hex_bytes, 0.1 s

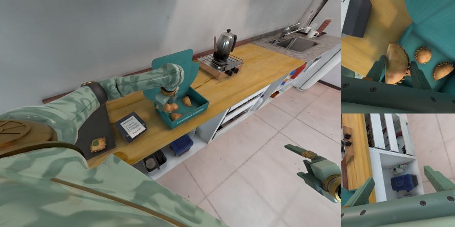R 474 445 138, 16 68 72, 43 61 -67, 110. L -32 427 412, -17 97 20, 61 -6 79, 53. Base. Head 28 50. Camera 552, 0 77 64, 100 0 0

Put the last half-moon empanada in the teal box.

8008008008008008000007B18D37FC7C98128E587E800800800800800
